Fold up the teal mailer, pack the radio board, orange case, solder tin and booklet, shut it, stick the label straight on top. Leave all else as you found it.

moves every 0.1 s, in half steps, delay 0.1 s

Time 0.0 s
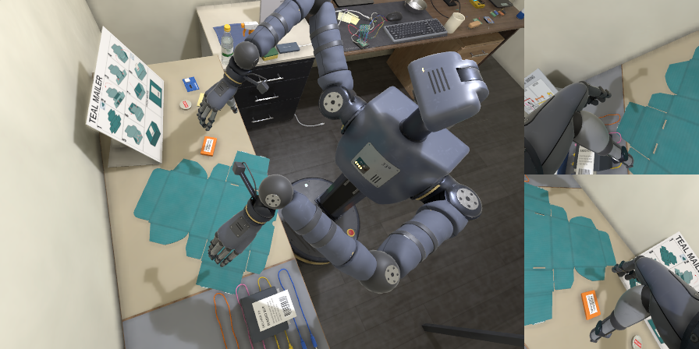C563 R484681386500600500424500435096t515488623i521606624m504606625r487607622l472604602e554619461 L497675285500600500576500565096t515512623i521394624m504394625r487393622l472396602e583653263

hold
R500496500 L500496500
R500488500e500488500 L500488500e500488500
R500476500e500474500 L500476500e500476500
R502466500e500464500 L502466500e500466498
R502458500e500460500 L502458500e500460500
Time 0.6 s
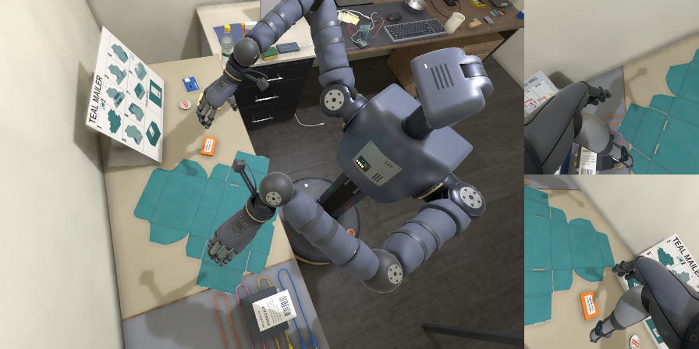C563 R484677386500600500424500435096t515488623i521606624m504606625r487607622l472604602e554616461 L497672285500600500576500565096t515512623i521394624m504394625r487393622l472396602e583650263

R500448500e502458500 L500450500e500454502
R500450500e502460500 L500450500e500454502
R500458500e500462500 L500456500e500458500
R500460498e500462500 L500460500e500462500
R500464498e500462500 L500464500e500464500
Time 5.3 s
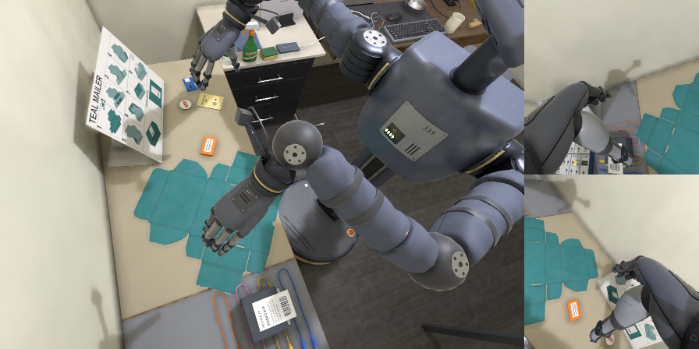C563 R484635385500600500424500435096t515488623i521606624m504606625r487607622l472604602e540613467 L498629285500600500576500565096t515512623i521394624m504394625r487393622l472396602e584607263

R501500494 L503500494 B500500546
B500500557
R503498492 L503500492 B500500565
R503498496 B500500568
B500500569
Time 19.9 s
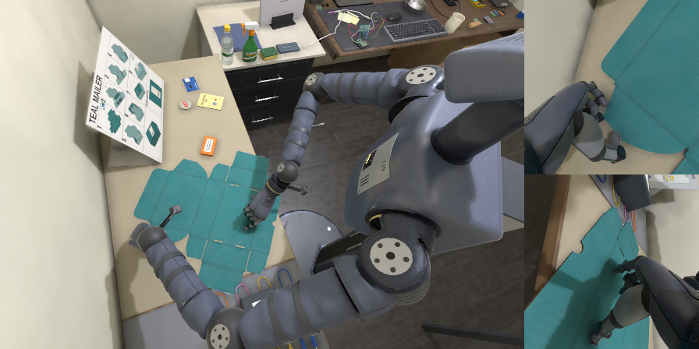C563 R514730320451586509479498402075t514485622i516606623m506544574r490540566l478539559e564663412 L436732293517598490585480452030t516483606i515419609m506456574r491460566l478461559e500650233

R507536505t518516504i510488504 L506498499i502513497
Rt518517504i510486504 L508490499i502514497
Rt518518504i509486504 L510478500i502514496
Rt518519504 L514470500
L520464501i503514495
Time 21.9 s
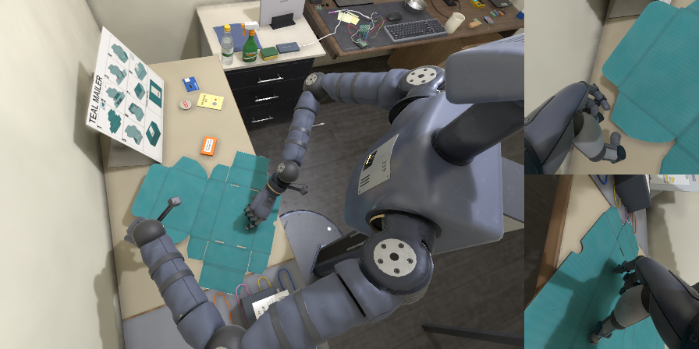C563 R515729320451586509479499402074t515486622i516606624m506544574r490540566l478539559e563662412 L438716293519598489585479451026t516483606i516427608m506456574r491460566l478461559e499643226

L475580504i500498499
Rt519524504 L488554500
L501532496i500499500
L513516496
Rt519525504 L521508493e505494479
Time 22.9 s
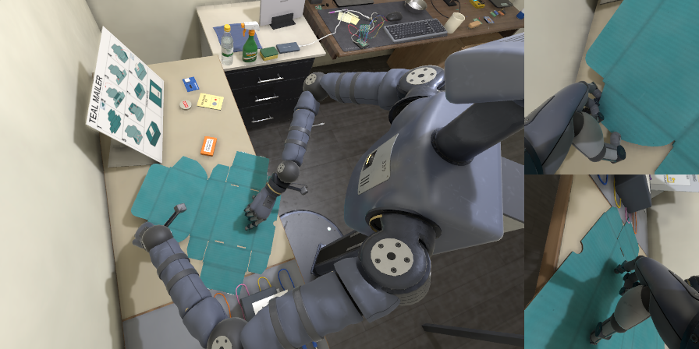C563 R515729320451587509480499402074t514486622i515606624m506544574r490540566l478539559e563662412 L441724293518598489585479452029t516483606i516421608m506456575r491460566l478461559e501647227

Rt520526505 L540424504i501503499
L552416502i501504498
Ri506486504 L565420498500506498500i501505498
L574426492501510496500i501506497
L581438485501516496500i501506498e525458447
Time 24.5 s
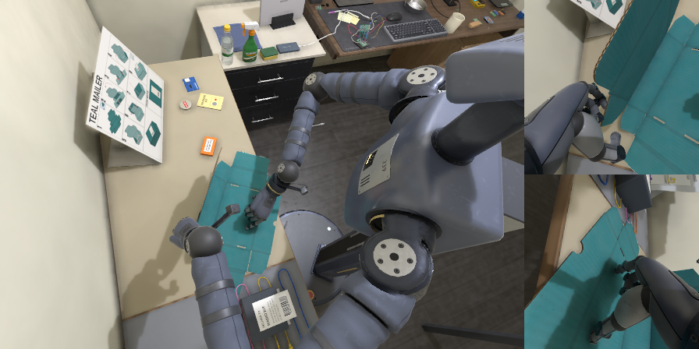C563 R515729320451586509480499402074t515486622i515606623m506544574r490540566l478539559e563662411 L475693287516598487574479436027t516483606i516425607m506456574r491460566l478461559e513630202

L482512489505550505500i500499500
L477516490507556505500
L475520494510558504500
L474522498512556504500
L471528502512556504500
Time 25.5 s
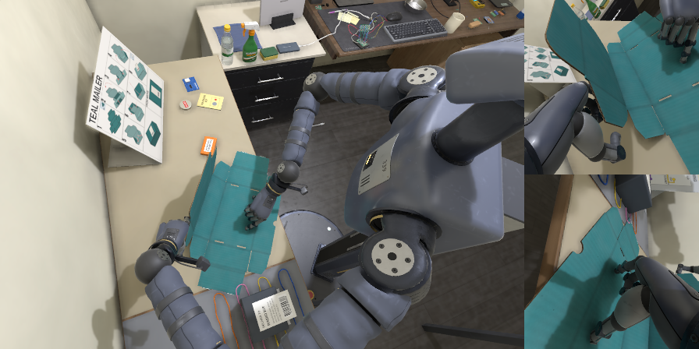C563 R515729320451586509480499402074t515486622i515606623m506544574r490540566l478539559e563662412 L462705288500600496487496401027t516483606i516424608m506456574r491460566l478461559e507638211

L473582530498522500500i500499500
Rt520524504 L478580527498514500500
L485572518495508495500
L494564511493504491500
Rt520523504 L503548505492502485500
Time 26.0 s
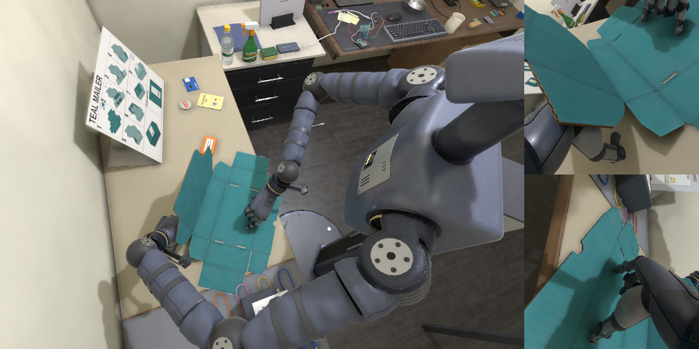C563 R515729320451586509480499402074t515486622i515606623m506544574r490540566l478539559e563662411 L457727296504600495467497406028t516483606i516424608m506456574r491460566l478461559e500651234

L512532498491500478500
Rt520522504 L517510497493500481500
L519490495496500485500
L521476493499500496500
Rt520522504 L526466492501500508500e508474438
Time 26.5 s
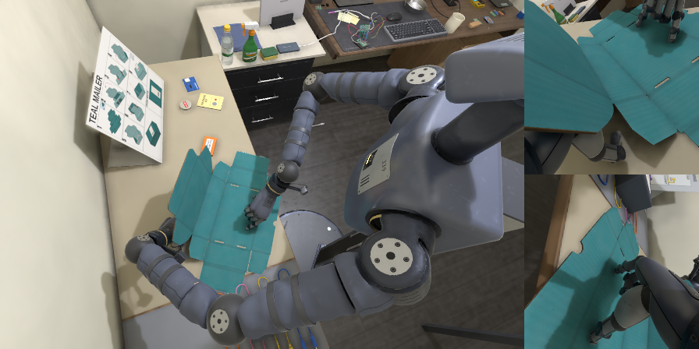C563 R515729320451587509480499402074t515486622i515606624m506544574r490540566l478539559e563662411 L462730296520597490467497406028t516483606i516424608m506456574r491460566l478461559e499652236

L534464489503500519500
Rt519521504 L542464489506500525500
L553474486506500523500
L559484485505502519500i500500499
L559496487504502513500
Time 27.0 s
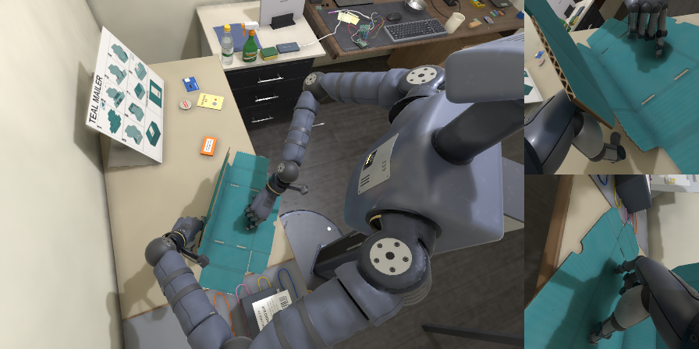C563 R515729320451586509480499402074t515486622i515605624m506544574r490540566l478539559e563662412 L472721294504600493468494405028t516483606i516424608m506456574r491460566l478461559e505645218

Rt519520504i507486504 L557510487
L551520488500502500500
Rt518520504 L544528489498502500500
L532524491
L517516495498502498500i500500501
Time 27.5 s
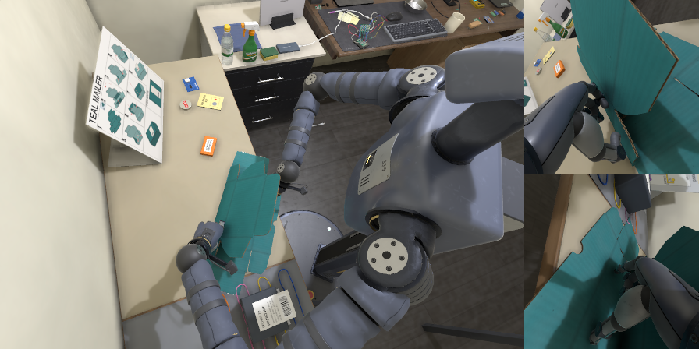C563 R515729320451587509480499402074t515486622i515605624m506544574r490540566l478539559e563662412 L486723291497600494468493405027t516483606i516424607m506456574r491460566l478461559e511643209

Rt518519504
hold
Rt517519504
L507510495i500498502
L494502497
L482494501500502498500
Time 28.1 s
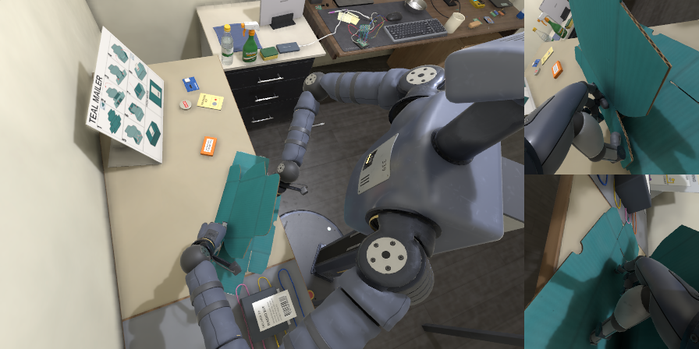C563 R515729320451587509480499402074t514485622i515605624m506544574r490540566l478539559e563662411 L487724291497600494469493405027t516483606i516425607m506456574r491460566l478461559e512643208

Rt517518505 L481494503502502498500i500498501
L488500502
Rt516518505
L494504499
Rt517518505
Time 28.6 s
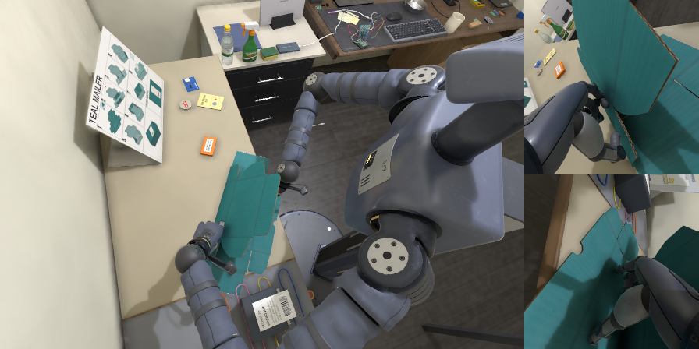C563 R515730319451587509480498402074t514486622i515605624m506544574r490540566l478539559e564662412 L485722291498600495468494406028t516483606i516424608m506456574r491460566l478461559e511643209

L490502500
L475496504e488494510
L463492506
L458496508
L463502506
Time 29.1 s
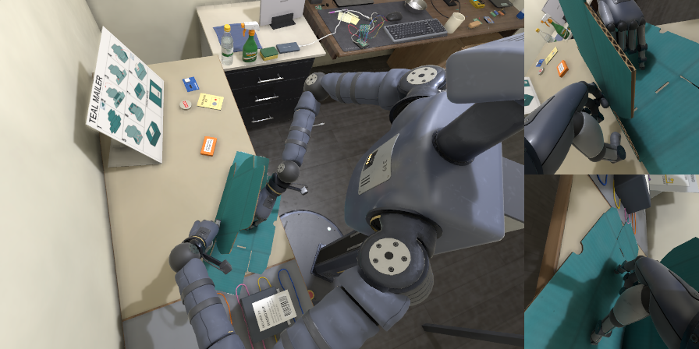C563 R515730320451587508480498402073t514486622i515605624m506544574r490540566l478539559e564662412 L480720292498600495468494406028t516483606i516423608m506456574r491460566l478461559e509642211

Rt518518504 L467504507498500498500i500501500
L468506507499500494500
Rt518518504 L469510505497500491500
L472510498500500490500t500501500i500500499
L472506485504498490500
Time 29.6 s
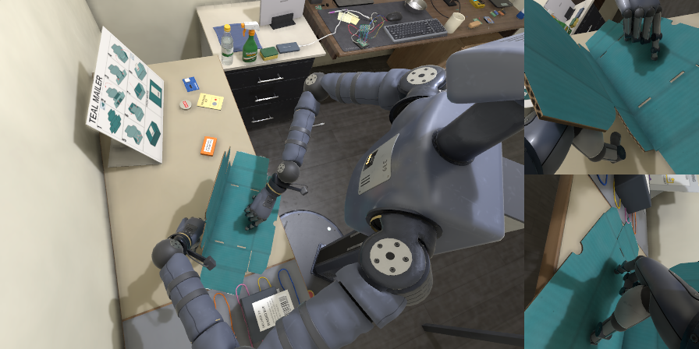C563 R515729319451586509480498402074t514485622i515605624m506544574r490540566l478539559e564662411 L472721294502600493467494406028t516483606i516423608m506456574r491460566l478461559e505645218

R501524508t519519504 L473502465507496493500t499503502i499497501
R501498508 L474500445512494498500
R505480505499506494500t505514503i501482503e494486509 L477496429514490500500t499504505i499495506
R510478502493516493500t496513500i496485496e507500507 L482490422510488504500
R514478498489522494500t491507497i495493492 L489486419505488505500t500505507i500495507
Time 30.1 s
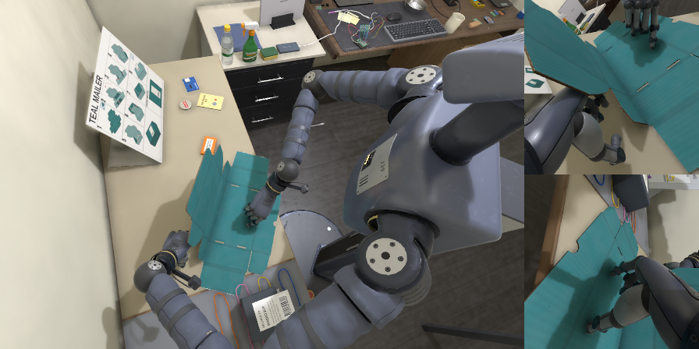C563 R515727320453588511478500402056t525498626i520593627m506544574r490540566l478539559e562660413 L466721283507600502472504404033t515486609i515420610m506456574r491460566l478461559e508645214

R516480499489524494500t494506493i498492484 L493484418503490507500
R514484500491524493500t497508487i500491485 L502486423503490509500t500504506i500496507
R512488500491524493500t500510484i500497492 L521488434502488511500t500503505i500497505
R514490500489524492500t499505490i500497496 L547490447502488512500t500504506i500496507
R518492501489524492500t500505493 L579492462503488517500t500504506i500497505
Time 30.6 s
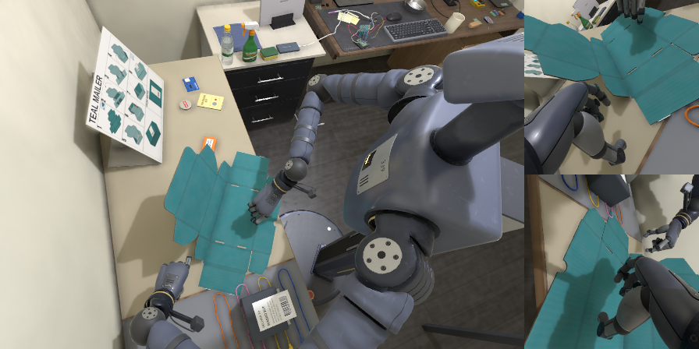C563 R519722320462592511457493410033t516512613i516578609m506544574r490540566l478539559e569666413 L465717261499600506482506402043t515492618i515412621m506456574r491460566l478461559e519637199

R520494503491524494500t499507500i501493498m500500499r500500499l501500499 L594492481505490519500t498506504i500496503
R521498505491524494500t500502498i500500499m500499500r499500500l501500500 L593494499503490519500t500504502
R521502507489524492500t501501499i500501500 L576500520502492514500t501505501i500495500
R519504507489524492500l500500501 L553506549500496510500t502504500
R517504507491522493500 L533510572499498508500t500505500i500495500
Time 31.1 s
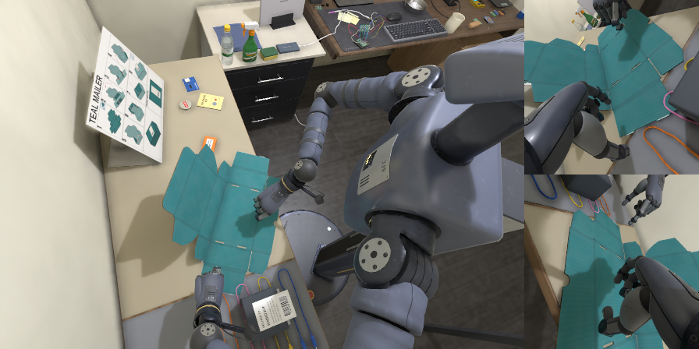C563 R525721321471595509436488424026t516518607i516576607m506543574r490540566l479539559e578672412 L487715258482598508491506401053t515499624i515407625m506456574r491460566l478461559e533619187

R517504507491520493500m500501500r501500500e523514498 L517508584497498506500t499504500
R517504507491520494500e523512498 L508508588e468552525
R519504505491522494500 L507510598498500502500t500504500i500497500
R519502507491522493500 L507512606495500503500
R519504507489524492500 L507514608495498503500t500505499i500496499
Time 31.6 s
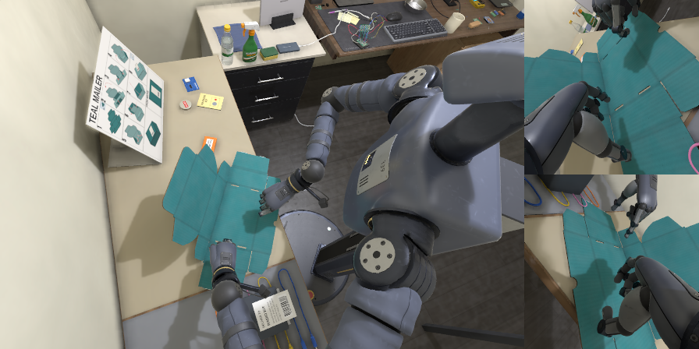C563 R530722323479598505421487440027t517518607i516576608m506544574r490540566l479539560e586677411 L492717281478597506492504400062t515506624i515401625m506456574r491460566l478461559e526631192

R521506507489524492500 L505512606495496505500t500503499
R523508508491524493500 L508516592t500504499i500496499
R521510507491524493500 L506522576497498504500
R519516505491520493500 L503536547
R515522504493516495500 L503550521
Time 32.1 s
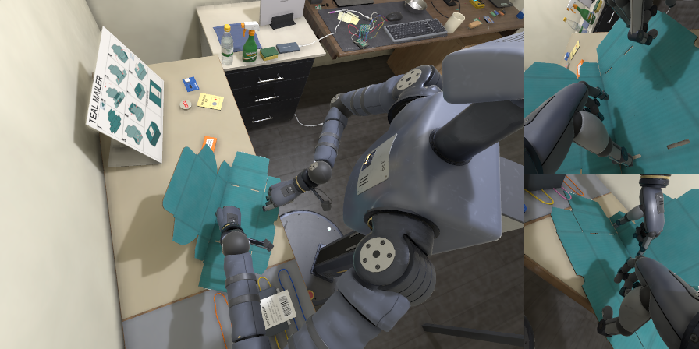C563 R536724325487599500409488461027t517518607i516576608m506544574r490540566l479539560e595681410 L494722308475597501493500400071t515512623i515395624m506456574r491460566l478461559e518653209

R510518502496510497500 L505550505
R504506501498504500500 L507542497
L505530495i501500500
Lt503497501i503499500
hold
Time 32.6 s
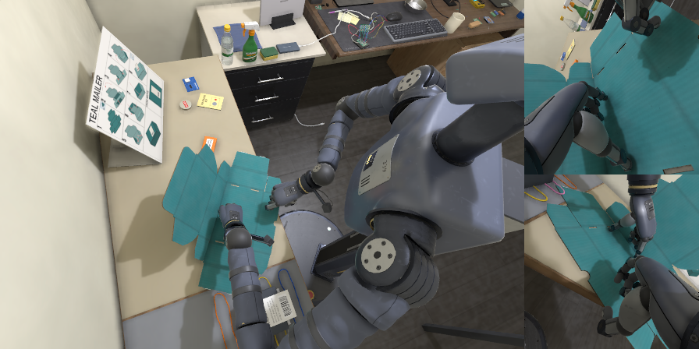C563 R540727325489599496406489469027t517518607i516576608m506544574r490540566l479539560e600682409 L495730311473596503494501400074t511515622i511395623m506456574r491460566l478461559e519659212

R494502501 Lt506496502i506499501
Lt507495502i507499500
Lt507494502
R494500501 Lt507494502i507499500
R492500501 Lt508493503i507498500
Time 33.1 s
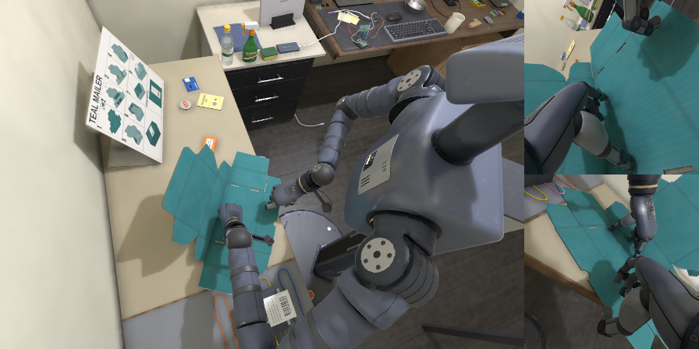C563 R539727325490599497406489469027t517518607i516576608m506544574r490540566l479539560e600683409 L495730312473596502494501400074t512515622i513396624m506456574r491460566l478461559e519659213

Lt508492503i507498500
L503528492t508491503
Lt508491503i507498500
L503528492497502495500t508490503i507498500
Rt498494506i499507507 L503518492
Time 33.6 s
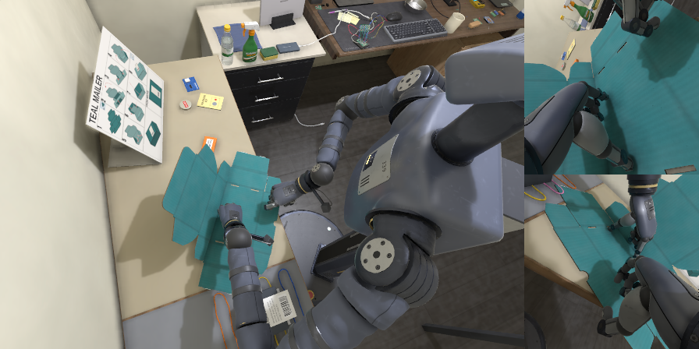C563 R539727325490599497406489469027t517518607i516576608m506544574r490540566l479539560e599682409 L495730312472596502494501400074t514515622i514395624m506456574r491460566l478461559e519659213

Rt499490513i499514517 L505498493t508489503i507498500
R496496499504492503500t499480517i499522516 L505474493t508489503i506501501
R494484497511476508500t499477511i500519508e469482515 L502452490i503503501
R488478496517462511500t501482504 L499446469t497500500i496505501
R477484494520456513500t500491499i501506498 L497462431502500498500t494504499i494504501
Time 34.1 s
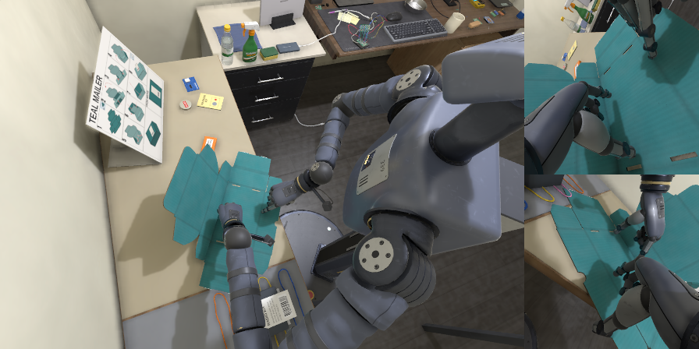C563 R537725325486599501411488457063t515494624i515602625m506544574r490540566l479539560e596681410 L495722309474597501493499400062t522503625i521395624m506456574r491460566l478461559e518655210

R469494491520454515500t500496499 L494480398505500497500t494503499i495504501
R465500490518452515500 L494488386505500495500
R465502490518456513500i500501500 L493490390505500497500t498498501i499504501
R467504493516462513500 L493490402505500497500t500487502i500513502m500500498r499500499l501500499
R468504495515464510500 L496492412503500496500t500496500i500503500m500501500r499500500l501500500
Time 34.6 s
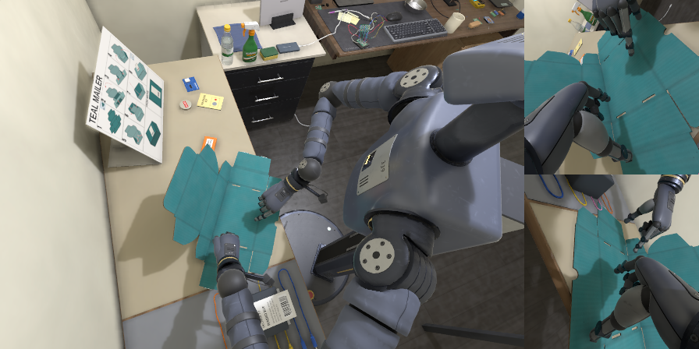C563 R527723323469594510442489419072t515488623i515606624m506544574r491540566l479539560e579671414 L494717279477597505493504400058t515503625i515404626m506456574r490460566l478461559e527628191

R470504495513466510500e447462504 L493494418503500496500t500499499i500501499m500500501
R471506493513468510500 L491496420503500496500m500500501r500500501
R470508495515468510500 L486494425503502494500t500493501i500508501m500500499r500500499l500500499
R466514495515466510500 L467498438502504490500t500496500i500503500m500499500r500500501l500500501
R464524496513466510500 L440500456500506486500t500489501i500510501m500500498r500500499l500500499
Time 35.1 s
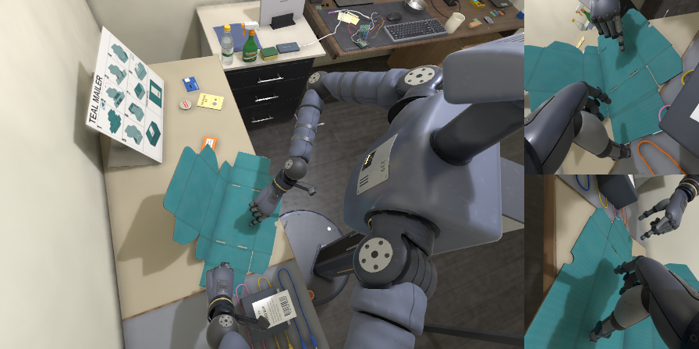C563 R518726321456589510472497404072t515488623i515606624m506544574r491540566l479539560e565661414 L490715257482598507493506400049t516497625i515410626m506457574r490460565l479461559e533617186

R478534497507480505500 L413506484499508480500t500503499i500497499m500500501r500500501l500500501
R498538498502494500500 L393510509496508473500t500500498i500501497
R506526499 L389512523494508473500t500501496i500499496m500500501
R503522505 L394514528494510475500t499497495i499504493e415578590
Rt505503501i505501500 L423516540493510479500t499496493i499504492e421554591
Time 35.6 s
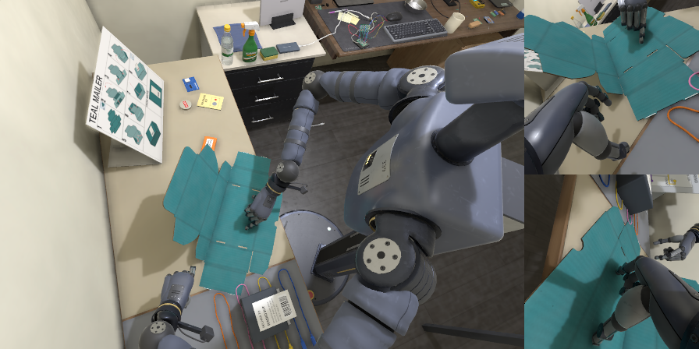C563 R515730320452587509481499402074t510486622i511605623m506544574r491540566l479539560e562661412 L464718259506600506486507401045t516494622i515413622m506457574r490460566l478461560e516638202

Rt507503502 L455518554495510483500t500496494i500504493
Rt508504502i507501500 L484520562496510489500t500495491i500504493
Rt508505502i507502500 L501520569495510493500t500493497i501505500r500500499l501500499
Rt509506503i508502500 L507520572495508493500t500486497i501513498m500500497r500500497l501500498
Rt510506503i508503500 L507520572497508493500t501495494i501503494m500500501r500499500l501500500
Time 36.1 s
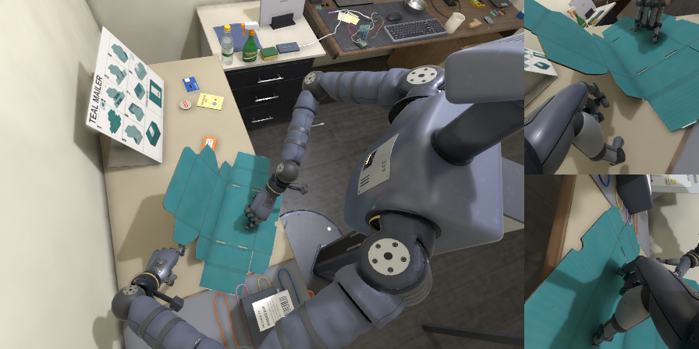C563 R515730320451587509481499402074t511485622i512604624m506544574r491540566l479539560e562661412 L459723276518598501478505403030t515484614i515422615m506456574r490460565l479461559e505646220

Rt511507503i509503500 L511518569495510495500t501500493m500500501r500500501l500500501
Rt511507503 L519516562492510497500t500504495i500496495l500500501
Rt511507503i509502500 L526510555492510501500t500502499i500501498e488500522
L529506547491508507500t500499500i500501500
Rt511507503 L535492524494504515500t500499499
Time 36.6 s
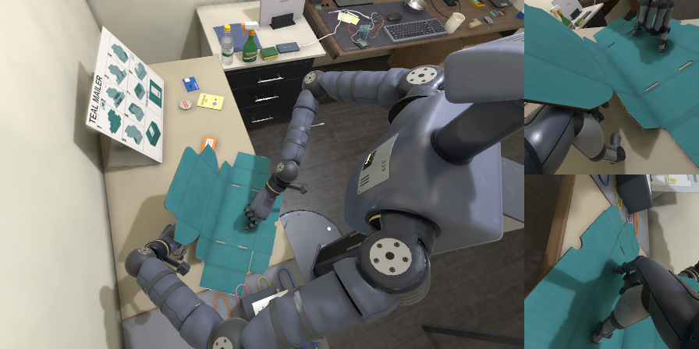C563 R515730320451587509481499402073t513487622i514606623m506544574r491540566l479539560e562661412 L464726291519598493469499405028t516484607i516424607m506456575r490460566l479461560e501649228

Rt511507503 L540474500500502522500t500499499
Rt511508503 L551472488506500523500
Rt511508503i508501501 L561480487507500521500
Rt512508503 L563494488504500515500
L560506489
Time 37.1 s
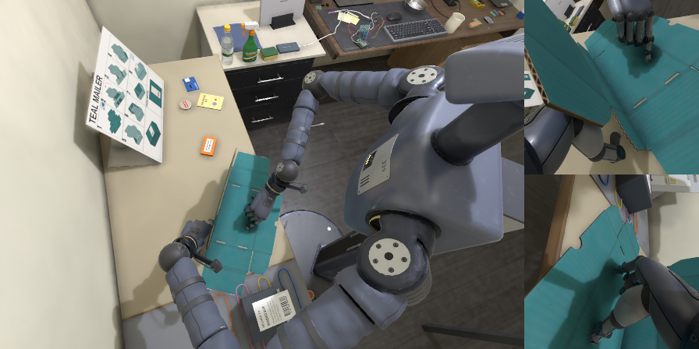C563 R515730320451587509481499402073t514487622i515607623m506544574r491540566l479539560e562661412 L479721291498600494469494405027t516482606i516424608m506456575r490460566l479461560e509642211

Rt512508503 L554518488
Ri508499501 L546526489498502500500e510496487
Rt513509502 L530520493496502499500
hold
Ri505497501 L506508499i499497501
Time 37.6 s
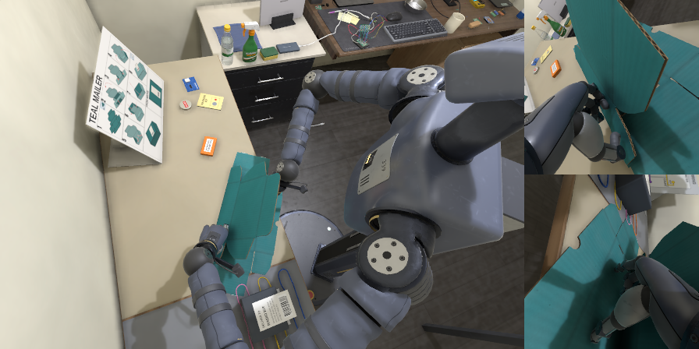C563 R515729320451587508482499402074t514487623i517608623m506544574r491540566l479539560e562660412 L488724289497600493470492405026t516482606i516426607m506456575r490460566l479461560e512641207

Ri505497502
Rt514509503i504496502 Li499496501
Li499495501
Ri504496502
L504506499i499495502
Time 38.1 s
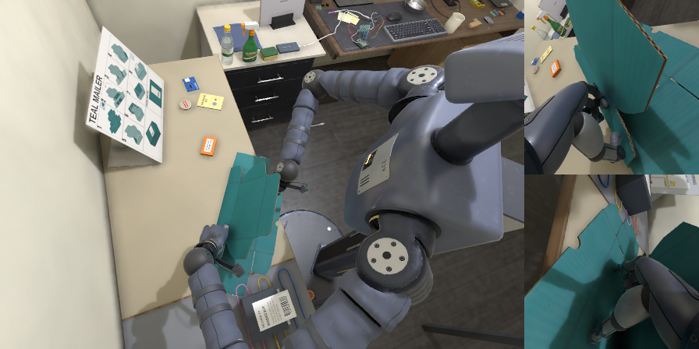C563 R515729320451587508482499402073t514487623i517607623m506544574r491540566l479539560e562660412 L488724289497600493470492405026t516482606i516426606m506456575r490460566l479461560e512641207

Rt514510503i503495502 L496494499500500498500i499495502
Rt515510503 L486484498503496496500i499495502
L471484502i499496501
Ri503495502 L463488504
L460494508
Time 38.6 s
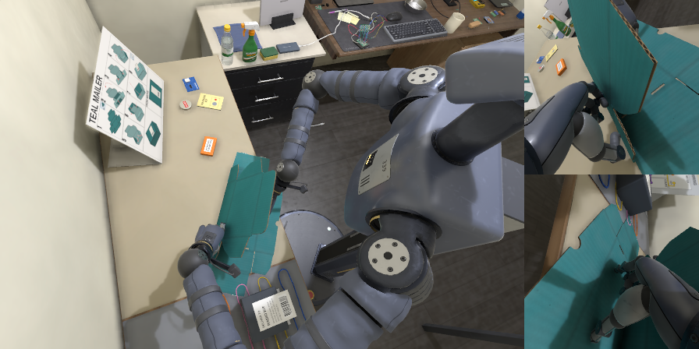C563 R515729320451587508482499402073t514487623i516607623m506544574r491540566l479539560e562660412 L485721289498600494472494404029t516482606i516421608m506456575r490460566l479461560e512640207

Ri503494502 L463500506i500500501
Rt516510502 L467504505498500498500i500501500
L469508503499500494500i500502500
Ri502493502 L469508503499500492500i500503499
L471508502500500490500t500502500i500501499
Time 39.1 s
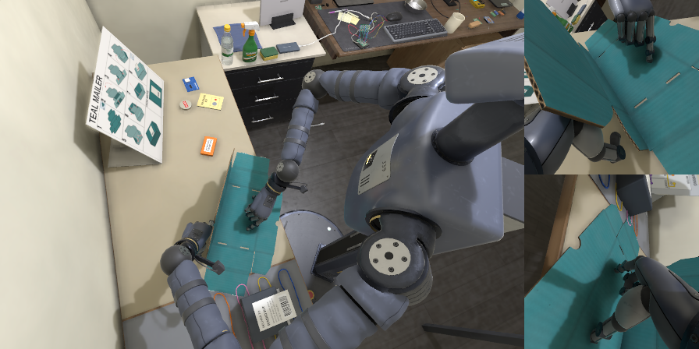C563 R515729320451587508483499401074t514487623i516607623m506544574r491540566l479539560e562660412 L476721290502600494471495404028t516482606i516421608m506456575r490460566l479461560e508642212

Rt517511502 L474506484504498490500
R501520506t518512503 L477502464509496495500t499504503i499497502
R501502506t519512503i502491503 L481498444512494498500
R501482504t509515503i500484505 L480494432512492500500t499503504i499497505
R508476501495514495500t499515500i498482498 L484490424510490504500t500503503i500497504e527474456
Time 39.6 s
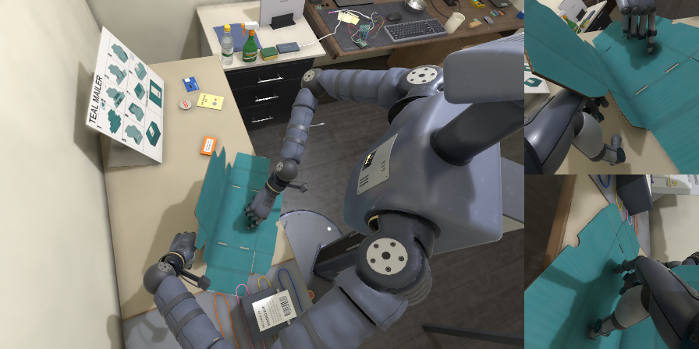C563 R515728320452587509482501402066t522491624i517602625m506544574r491540566l479539560e561659412 L470721282507600501475503403033t515486609i515420610m506456575r490460566l479461560e510643211

R512476498489522494500t491510498 L491486420505488505500t500503504i500497505
R516480499489524494500t492506494i499494493 L497484418503488507500t500504506i500496506
R516482499489524492500t497508489i501492484 L502486421503488507500
R516486501489524492500t499511484i501490486 L521488432502488511500t500504507i500496506
R516488501491524493500t500509488i500495493e522520500 L545490448502490512500i500498504
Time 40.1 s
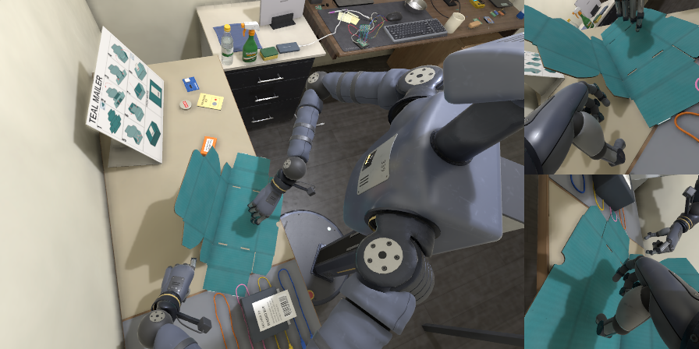C563 R519723320460591510463494407037t516510617i516580614m506544574r491540566l479539560e566663414 L469717260501600507485507401041t515491616i515414618m506456575r490460566l479461560e519635199

R518492501491524493500t499510496i500494499m500500498r500500498l500500499e523520498 L576492466501490516500t500505507i500498506
R520494503489524492500t500501497i500499498m500499500r499500500l500501500e529522498 L594492481503488519500t500503504i500498504
R521498505489524492500t500503500i501496498m500500499r500500499l500500499 L593494499503490519500t499505503i500495503
R521502505491522493500t501512494i502488493m500500498r500501498l500501498 L578498517501492516500t500502501i500497501
R517502505491520493500t500499499i500502500m500500501r500500501l501500500 L551502538498494510500t500506500i500495500
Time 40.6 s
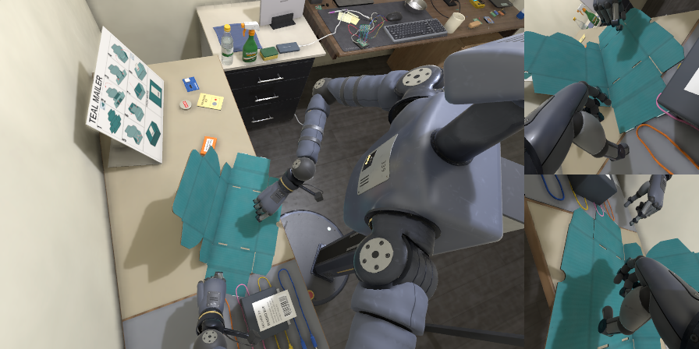C563 R525721321470595509442489419024t516519608i516574608m506544573r490540566l479539559e574669414 L490715254484598507494507400051t514498624i515408625m506456575r490460566l479461560e533617186

R517502505493520495500i499505500r500500501l500500501 L528506553497498506500
R515504506493518495500m500500502 L517508561499500504500t500506500i500494500
R514504504493516495500 L508506562499498504500
R514502502495514495500 L504506563
R514500504495514495500 L502506565498500502500t500503500i500498500
